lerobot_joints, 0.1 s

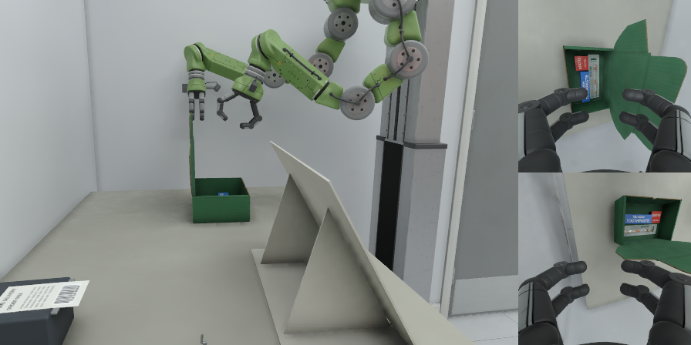R joints 9 26 41 44 138 147 27, 617 -213 277, 0 29 -96, 0 96 29, 43, tips 18 -30 131, 18 29 131, -18 29 131, -18 -30 131. L joints -18 -17 53 93 124 133 -34, 507 93 279, 40 0 -91, 91 1 40, 44, tips 18 30 130, 18 -30 131, -18 -30 131, -18 29 131. Torso joints 822. Base. Camera 594 1236 364, -14 -97 -20, -99 14 1
{"right_j1.pos": 9.3, "right_j2.pos": 26.2, "right_j3.pos": 41.0, "right_j4.pos": 43.7, "right_j5.pos": 138.1, "right_j6.pos": 147.5, "right_j7.pos": 27.4, "right_grip.pos": 34, "right_thumb_x.pos": 18.5, "right_thumb_y.pos": -30.0, "right_thumb_z.pos": 130.7, "right_index_x.pos": 18.4, "right_index_y.pos": 29.3, "right_index_z.pos": 130.7, "right_middle_x.pos": -18.4, "right_middle_y.pos": 29.3, "right_middle_z.pos": 130.6, "right_ring_x.pos": -18.4, "right_ring_y.pos": -29.7, "right_ring_z.pos": 130.6, "left_j1.pos": -17.9, "left_j2.pos": -17.3, "left_j3.pos": 52.5, "left_j4.pos": 92.8, "left_j5.pos": 123.8, "left_j6.pos": 132.6, "left_j7.pos": -33.8, "left_grip.pos": 35, "left_thumb_x.pos": 18.4, "left_thumb_y.pos": 29.9, "left_thumb_z.pos": 130.4, "left_index_x.pos": 18.4, "left_index_y.pos": -29.7, "left_index_z.pos": 130.6, "left_middle_x.pos": -18.4, "left_middle_y.pos": -29.7, "left_middle_z.pos": 130.8, "left_ring_x.pos": -18.4, "left_ring_y.pos": 29.2, "left_ring_z.pos": 130.8, "t1.pos": 822.0, "forward.pos": 0.0, "left.pos": 0.0, "turn_left.pos": 0.0}

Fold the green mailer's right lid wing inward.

{"right_j1.pos": 9.3, "right_j2.pos": 26.3, "right_j3.pos": 40.8, "right_j4.pos": 43.8, "right_j5.pos": 138.0, "right_j6.pos": 147.6, "right_j7.pos": 27.3, "right_grip.pos": 35, "right_thumb_x.pos": 18.5, "right_thumb_y.pos": -30.0, "right_thumb_z.pos": 130.7, "right_index_x.pos": 18.4, "right_index_y.pos": 29.1, "right_index_z.pos": 130.6, "right_middle_x.pos": -18.4, "right_middle_y.pos": 29.0, "right_middle_z.pos": 130.6, "right_ring_x.pos": -18.4, "right_ring_y.pos": -30.0, "right_ring_z.pos": 130.7, "left_j1.pos": -17.8, "left_j2.pos": -17.4, "left_j3.pos": 52.8, "left_j4.pos": 92.6, "left_j5.pos": 123.8, "left_j6.pos": 132.7, "left_j7.pos": -33.9, "left_grip.pos": 34, "left_thumb_x.pos": 18.4, "left_thumb_y.pos": 29.4, "left_thumb_z.pos": 131.3, "left_index_x.pos": 18.4, "left_index_y.pos": -29.3, "left_index_z.pos": 130.7, "left_middle_x.pos": -18.4, "left_middle_y.pos": -29.2, "left_middle_z.pos": 130.8, "left_ring_x.pos": -18.4, "left_ring_y.pos": 29.5, "left_ring_z.pos": 130.9, "t1.pos": 815.8, "forward.pos": 0.1, "left.pos": 0.2, "turn_left.pos": 0.0}
